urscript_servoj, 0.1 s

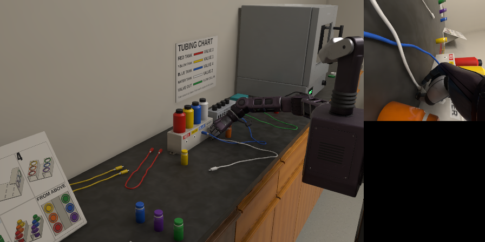R joints 76 55 -87 65 129 -47 -111, 617 -295 12, 58 -2 -82, 4 100 0, 11, tips 12 22 104, 13 57 105, 5 36 62, -8 34 55, -18 33 50. Torso joints 704. Base. Camera -102 1035 653, 53 -77 -35, -83 -56 1
servoj([1.3319, 0.9678, -1.5117, 1.1294, 2.2523, -0.8174, -1.9399])
rq_move(219)
set_thumb([0.012, 0.022, 0.104])
set_index([0.013, 0.057, 0.105])
set_middle([0.005, 0.036, 0.062])
set_ring([-0.008, 0.034, 0.055])
set_little([-0.018, 0.033, 0.050])
set_torso([0.704])
set_base([0.000, 0.000, 0.0000])

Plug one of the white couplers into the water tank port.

servoj([1.3309, 0.9630, -1.5133, 1.1219, 2.2513, -0.8201, -1.9401])
rq_move(223)
set_thumb([0.013, 0.025, 0.104])
set_index([0.013, 0.054, 0.105])
set_little([-0.018, 0.033, 0.051])
set_base([0.000, 0.000, 0.0002])
